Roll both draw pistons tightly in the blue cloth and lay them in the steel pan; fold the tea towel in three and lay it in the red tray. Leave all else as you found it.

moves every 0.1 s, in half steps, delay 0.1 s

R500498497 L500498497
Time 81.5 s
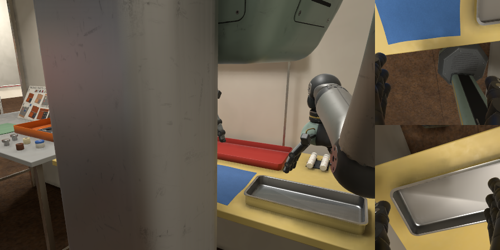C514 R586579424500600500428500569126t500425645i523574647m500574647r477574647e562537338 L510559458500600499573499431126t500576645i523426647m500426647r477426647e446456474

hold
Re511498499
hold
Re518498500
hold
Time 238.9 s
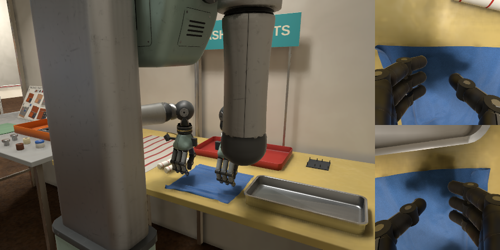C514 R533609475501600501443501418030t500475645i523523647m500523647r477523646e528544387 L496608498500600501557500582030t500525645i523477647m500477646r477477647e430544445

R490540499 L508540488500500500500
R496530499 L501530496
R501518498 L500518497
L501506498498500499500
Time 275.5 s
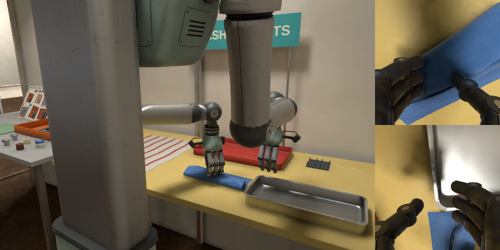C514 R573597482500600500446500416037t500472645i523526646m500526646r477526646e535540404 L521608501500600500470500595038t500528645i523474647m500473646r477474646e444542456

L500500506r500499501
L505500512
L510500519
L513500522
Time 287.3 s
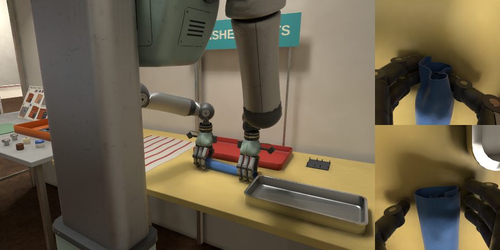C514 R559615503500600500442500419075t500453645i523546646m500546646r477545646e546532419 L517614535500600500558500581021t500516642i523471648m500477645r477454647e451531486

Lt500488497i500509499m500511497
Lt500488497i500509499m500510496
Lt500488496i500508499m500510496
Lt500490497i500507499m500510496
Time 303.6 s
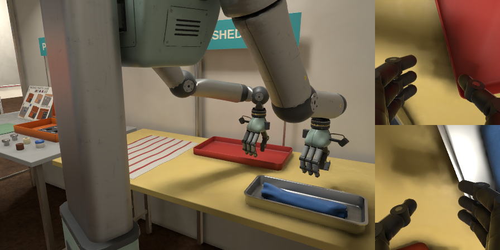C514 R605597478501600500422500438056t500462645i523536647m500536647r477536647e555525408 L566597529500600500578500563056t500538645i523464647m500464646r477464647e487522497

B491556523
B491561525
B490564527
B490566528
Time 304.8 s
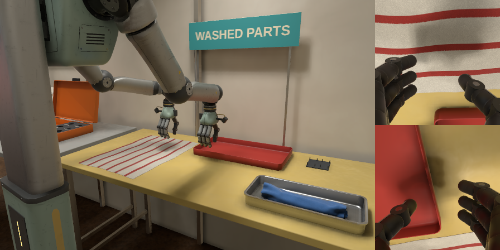C514 R515597562501600500439500421056t500462645i523536647m500536647r477536647e483525481 L464597601500600500561500580056t500538645i523464647m500464646r477464647e396522552

B492553522
B493547519
B494541517
B495534515
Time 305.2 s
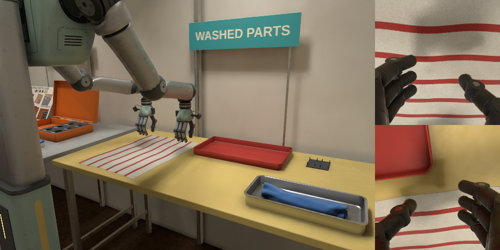C514 R489597580501600500444500417056t500462645i523536647m500536647r477536647e463525497 L436597615500600500556500583056t500538645i523464647m500464646r477464647e371522562

B496527511
B497520508
B498512505
hold
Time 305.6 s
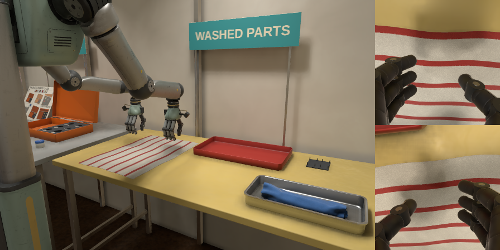C514 R478597586501600500446501416056t500462645i523536647m500536647r477536647e455525502 L424597621500600500553500585056t500538645i523464647m500464646r477464647e362522565

hold
hold
hold
hold
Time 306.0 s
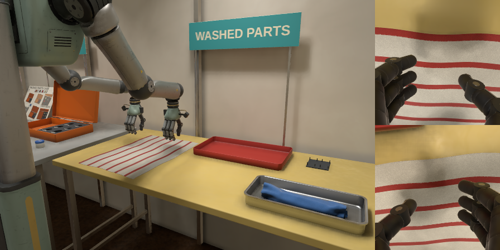C514 R479597586501600500446500416056t500462645i523536647m500536647r477536647e454525503 L425596620500600500553500585056t500538645i523464647m500464646r477464647e361522565

hold
hold
hold
hold
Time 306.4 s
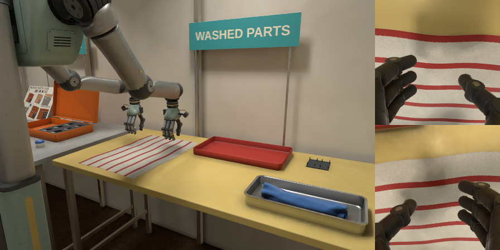C514 R478597586501600500447501416056t500462645i523536647m500536647r477536647e453525503 L424597621500600500553500585056t500538645i523464647m500464646r477464647e360522565

R500500497 L500500497
R500510497e503508505 L498510499e503508505
R498526499e503526505 L497526497e503526505
R498540499e503538505 L497540497e503538505
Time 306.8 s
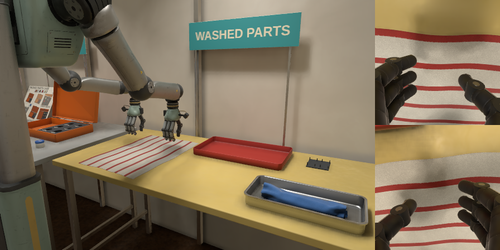C514 R478600586501600500446500416056t500462645i523536647m500536647r477536647e453528503 L424600620500600500553500585056t500538645i523464647m500464646r477464647e360525565

R498540499e503540505 L498540499e503540505
R500532497e503532505 L498532499e505532504
R500516497e502514504 L500514497e503514503
Re503500505
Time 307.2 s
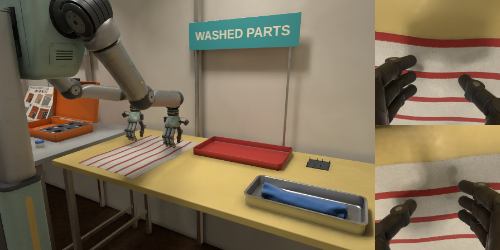C514 R478607586501600500446500416056t500462645i523536647m500536647r477536647e453535503 L424607621500600500553500585056t500538645i523464647m500464646r477464647e360533565

hold
hold
hold
R517506499 L497506513
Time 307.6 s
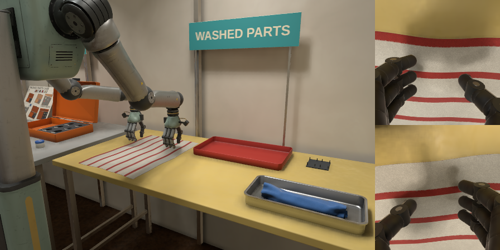C514 R478607586501600500447501416056t500462645i523536647m500536647r477536647e453535503 L424607620500600500553500585056t500538645i523464647m500464646r477464647e360533565

R530514499 L495516522
R527522499 L494524519
R510528498 L498528506
R500528497 L498526499
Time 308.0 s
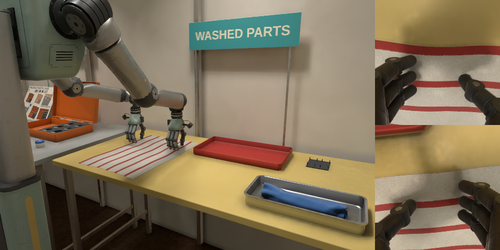C514 R483612586500600500446500416056t500462645i523536647m500536647r477536647e457532505 L424612624499600500553501585056t500538645i523464647m500464646r477464647e361529569

R498522496500500500500 L497520497
R500510497 L497510497
hold
hold
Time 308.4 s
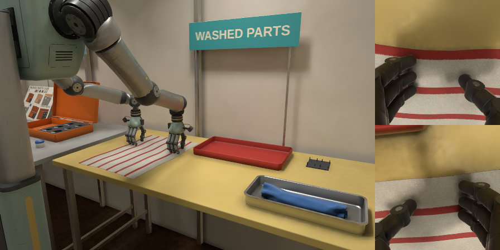C514 R483615586500600500446500416056t500462645i523536647m500536647r477536646e458531506 L424614624500600500553500585056t500538645i523464647m500464646r477464647e362528570

R495502493t500502500i500498500m500498500r500498500 L495502493t500498500i500502500m500502500r500502500
R493500489t500505500i500495500m500495500r500495500 L492502491t500495500i500505500m500505500r500505500
R493500489m500495500 L492502488i500505500
R493500489t500505500i500495500m500495500r500495500 L492502488t500495500i500505500m500505500r500505500
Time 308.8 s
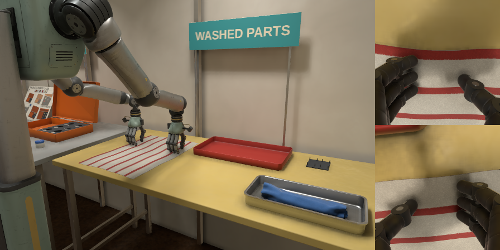C514 R483615585500600500446500416049t500465645i523532646m500532647r477532646e458532505 L423614623500600500553500585050t500535645i523468646m500467646r477468646e361530569

R495500490t500505500i500495500m500495500r500495500 L493502489t500495500i500505500m500505500r500505500
R494500492t500505500i500495500m500495500r500495500 L492502491t500495500i500504500m500505500r500505500
R494500492t500505500i500496500m500495500r500496500 L492502491t500495500i500504500m500505500r500505500
R495500490t500505500i500496500m500495500r500496500 L493502489t500495500i500504500m500505500r500505500
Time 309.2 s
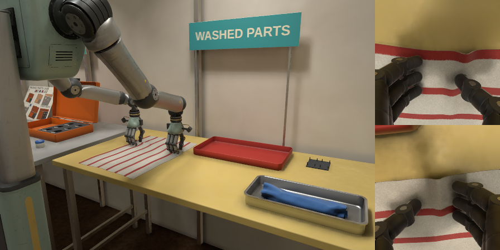C514 R482615584500600500447500416040t500470645i523527646m500527646r477527646e457533503 L422614622500600500553500585042t500532645i523472646m500472646r477472646e360531568

R495500490t500505500i500496500m500495500r500496500 L493502489t500495500i500504500m500505500r500505500
R494500492t500505500i500496500m500496500r500496500 L492502491t500495500i500504500m500505500r500505500
R494500492t500505500i500496500m500496500r500496500 L492502491t500495500i500504500m500505500r500505500
R494500492t500505500i500497501m500496501r500496501 L492502491t500495500i500504500m500505500r500505500
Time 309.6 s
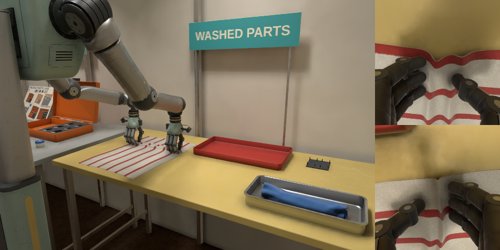C514 R481615583500600500446500416028t500476645i523521646m500521646r477521646e456535501 L422614621500600500553500585030t500527645i523478646m500479646r477479646e358533567

R495500490t500505500i500497501m500496501r500497501 L492502491t500495500i500504500m500505500r500505500
R495500490t500505500i500496501m500496501r500496501 L492502491t500495500i500504501m500505500r500505500
R494500492t500505500i500496500m500495500r500495500 L493502489t500495500i500503501m500505500r500505500
R494500492t500505500i500495500m500495500r500495500 L493502489t500495500i500504500m500505500r500505500
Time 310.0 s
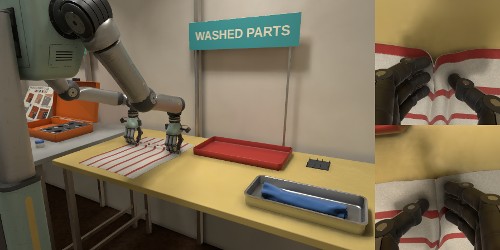C514 R480615581500600500446500416017t500481645i523516646m500515647r477515647e456536500 L421614620500600500553500585020t500522645i523483646m500484647r477484646e357534566

R494500492t500505500i500495500m500495500r500495500 L492502491t500495500i500504500m500505500r500505500
R495500490t500505500i500496500m500495500r500495500 L492502491t500495500i500504500m500505500r500505500
R495500490t500506500i500495500m500494500r500495500 L492502491t500495500i500504501m500505500r500505500
R496500492t500506500i500495500m500494500r500495500 L493502489t500495500i500504500m500505500r500505500
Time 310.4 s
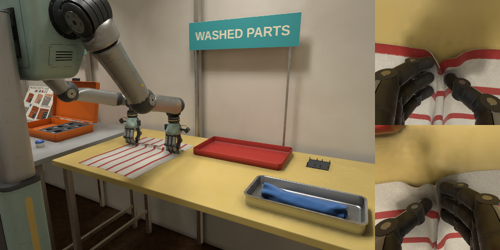C514 R479615580501600500446500416007t500486645i523510646m500510647r477510647e455538498 L420614618500600500553500585010t500517645i523488646m500489647r477490647e356535564

R495502493t500506500i500495500m500494500r500495500 L493502489t500496500i500504500m500505500r500505500
R494502492t500506500i500495500m500494500r500495500 L492502491t500495500i500504500m500505500r500505500
Rt500506499i500495500m500494499r500495500 Lt500495500i500504500m500506500r500505500
Rt500502499i500495500m500493499r500495500 Lt500499500i500505500m500506500r500505500
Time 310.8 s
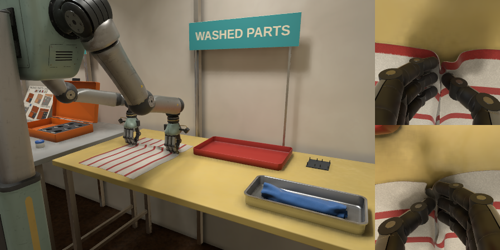C514 R479615579501600500446501416000t500488646i523505647m500506648r477504647e454539497 L419614617500600500553500585003t500514645i523493647m500493647r477496647e355536563

Rt500504498i500500499m500496498r500499499 Lt500500499i500505500m500507499r500504500
Rt500510496i500498499m500493497r500497498 Lt500500499i500505500m500502499
R498502496t500516493i500496498m500491496r500494497 L497504497500500500500t500497499i500500499m500503499r500501500
R495494493500500500500t500519491i500494497m500489495r500492496 L495496493t500491497i500502498m500506497r500503498
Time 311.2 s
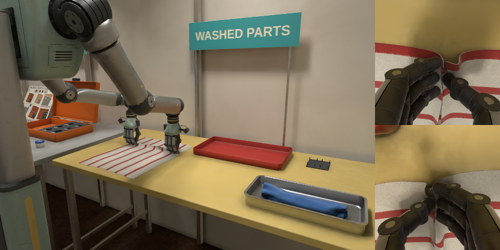C514 R478615579501600500446501416000t500489646i523502646m500506648r477502646e454539497 L419614617500600500554500584003t500516645i523497647m500495648r477499647e355536563

R490484487503500500500m500488495r500494497 L492486485501500498500t500486495i500504498m500509497r500506497
R484470481504500498500 L487472478504500498500t500483493i500506497m500511495r500507496
R482462477505500497500 L485462474505500497500
R486466480505500497500 L487464478505500497500
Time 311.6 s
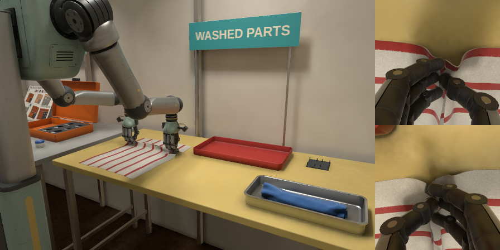C514 R476611577501600502446503416000t500492645i523497643m500508648r477497644e451542494 L417610614501600502554497584000t500510644i523501644m500494648r477504644e353540559

R489476485503500497500 L490474484504500498500r500503499
R494488492 L496488492i500501500
hold
Lm500514494
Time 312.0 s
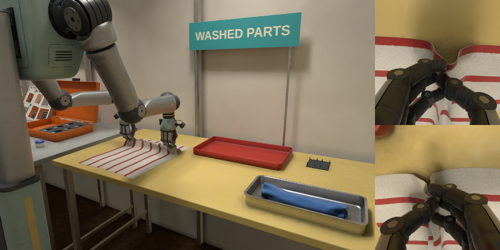C514 R475607574503600504446505416000t500492645i523497643m500508648r477496643e446545490 L416606612503600505554495584000t500506642i523503643m500493649r477507643e352543554

Li500501500
L497496497
hold
hold
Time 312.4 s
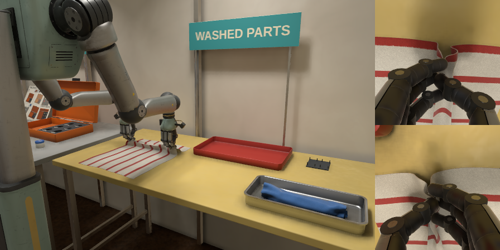C514 R475607574503600504446505416000t500492645i523497643m500508648r477496643e446545490 L416606612502600505554495584000t500504641i523504643m500494649r477507643e352543553

R500498497
hold
hold
Lm500510494r500496500
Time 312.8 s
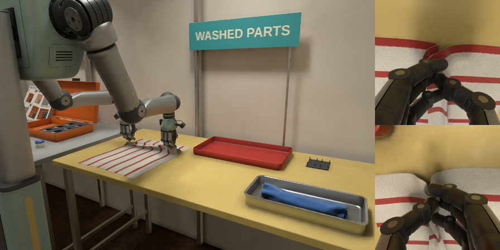C514 R475607574503600504446505416000t500492645i523497643m500508648r477496643e446545490 L416606612502600504554495584000t500504641i523504643m500494649r477507643e352543553

Lt500499500i500497502m500506496r500494502
Lt500506502i500494503m500503498r500491503
hold
hold
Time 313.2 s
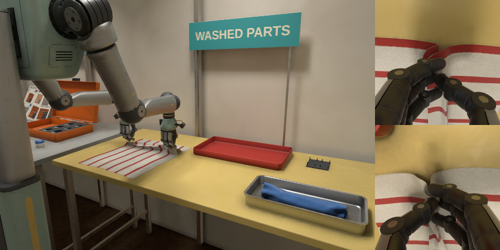C514 R475606574503600504446505416000t500492645i523497643m500508648r477496643e446545490 L416606612502600505554495584000t500506642i523500645m500493648r477500645e352543553

hold
L498496499497500500500t500505501i500495501m500498499r500495501
Lt500515502i500483502m500486500r500483502
L500494497499500502500t500523502i500475501m500479500r500478501
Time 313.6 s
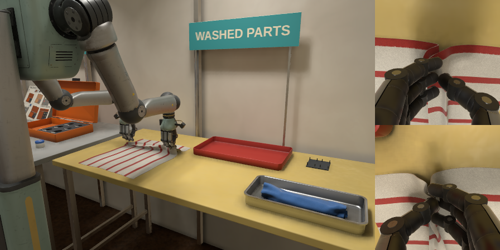C514 R475606574503600504446505416000t500492645i523497643m500508648r477496643e446545490 L416606612502600503553496584001t500511643i523496646m500493647r477495646e353543553

L501496496499500502500t500522501i500480500m500476500r500475500
L500498497i500483499
L497500497499500502500t500507499m500491499
L497498497497500503500t500503500r500495500
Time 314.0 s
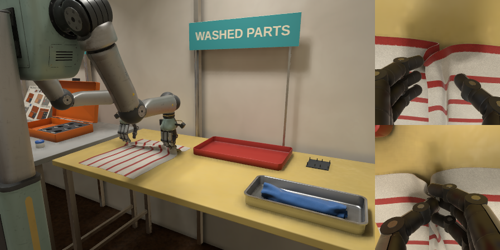C514 R475607574503600504446505416000t500492645i523497643m500508648r477496643e446545490 L416606611501600502553498584048t500534645i523470647m500468647r477469647e354542554

Lt500501500r500498500
L498498499497500500500
L498498499
hold
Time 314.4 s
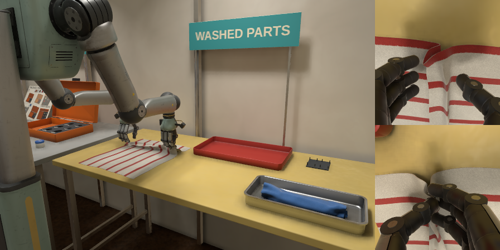C514 R475607574503600504446505416000t500492645i523497643m500508648r477496643e446545490 L416606611500600500553500584050t500535645i523467647m500467646r477467647e355542554

hold
hold
L498500499
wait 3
L500498497
hold
hold
L498500499
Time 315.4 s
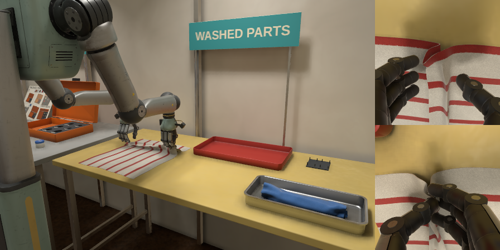C514 R475607574503600504446505416000t500492645i523497643m500508648r477496643e446545490 L416606611500600500553500585050t500535645i523467647m500467646r477467647e355542554

hold
hold
hold
L498506499
L497514497
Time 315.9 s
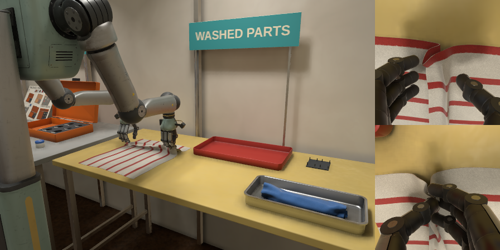C514 R475607574503600504446505416000t500492645i523497643m500508648r477496643e446545490 L416607612500600500554500584050t500535645i523467647m500467646r477467647e355541555

L497520497
L500522497500500500500
L500520497
L498516499
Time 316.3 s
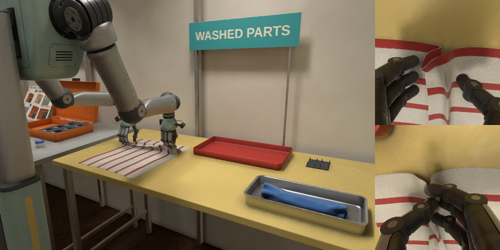C514 R475607574503600504446505416000t500492645i523497643m500508648r477496643e446545490 L416611611500600500554500584050t500535645i523467647m500467646r477467647e353541557

hold
L498500499
hold
hold
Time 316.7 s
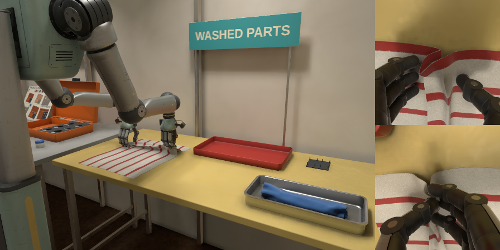C514 R475607574503600504446505416000t500492645i523497643m500508648r477496643e446545490 L416613611500600500554500584050t500535645i523467647m500467646r477467647e352541557

Lt500497500i500503500m500503500r500504500
L501498498t500495500i500505500m500505500r500505500
Lr500505500
L500496500t500495500i500505500m500505500r500505500
L498498499t500495500i500505500m500505500r500505500
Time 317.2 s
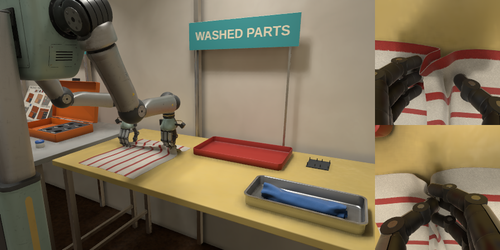C514 R475607574503600504446505416000t500492645i523497643m500508648r477496643e446545490 L416613612500600500554500584041t500530645i523472647m500472647r477473647e353541558

Lt500495500i500505500m500505500r500505500
Lt500495500i500505500m500505500r500505500
Lt500495500i500505500m500505500r500505500
Lt500495500i500505500m500505500r500505500
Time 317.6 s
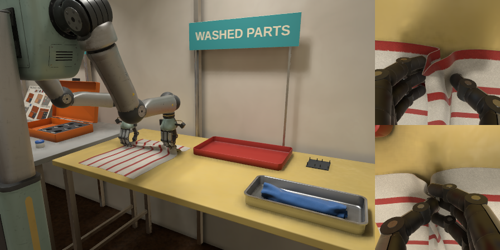C514 R475607574503600504446505416000t500492645i523497643m500508648r477496643e446545490 L416613612500600500554500584031t500525645i523478647m500477647r477478647e353541558

Lt500495500i500505500m500505500r500505500
Lt500495500i500505500m500505500r500505500
L500496500t500495500i500505500m500505500r500505500
Lt500495500i500505500m500505500r500505500
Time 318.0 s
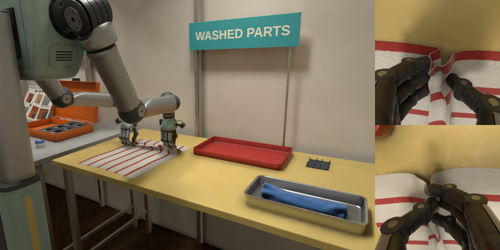C514 R475607574503600504446505416000t500492645i523497643m500508648r477496643e446545490 L416613612500600500554500584019t500520645i523483647m500483647r477484647e353541558

L498498499t500495500i500505500m500505500r500505500
Lt500495500i500505500m500505500r500505500
Lt500495500i500505500m500505500r500505500
Lt500495500i500505500m500505500r500505500
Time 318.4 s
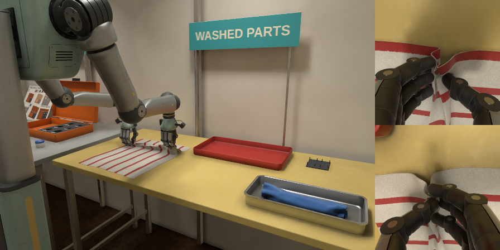C514 R475607574503600504446505416000t500492645i523497643m500508648r477496643e446545490 L416613612500600500554500584007t500514645i523490647m500489647r477490647e353541558

Lt500495500i500505500m500505500r500506500
Lt500495500i500505500m500505500r500506500
Lt500495500i500506500m500506500r500506500
Lt500494499i500506499m500507499r500505499
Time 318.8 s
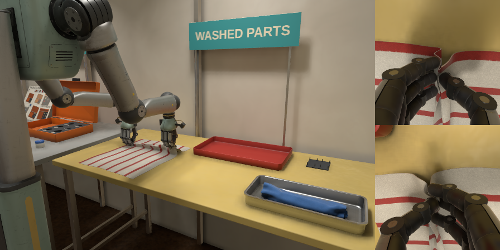C514 R475607574503600504446505416000t500492645i523497643m500508648r477496643e446545490 L416613612500600500554500584001t500511646i523495647m500492648r477496647e353541558

L501498498t500498499i500503499m500506498r500502499
Lt500491496i500504498m500507497r500504498
R498498499 Lt500486493i500506497m500510495r500507497
L498498499t500482491i500508496m500512494r500508496
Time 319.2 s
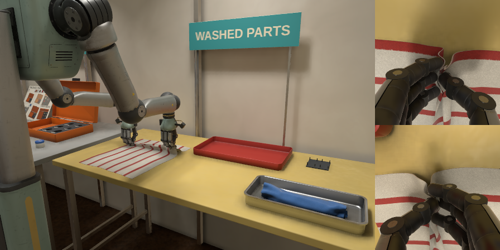C514 R475607574503600504446505416000t500492645i523497643m500508648r477496643e446545490 L416613612500600500554500584000t500510646i523499646m500492648r477500646e353540558

L497492497
L497486497501500498500
L497476497504500498500i500504498
L498470496505500497500r500503499
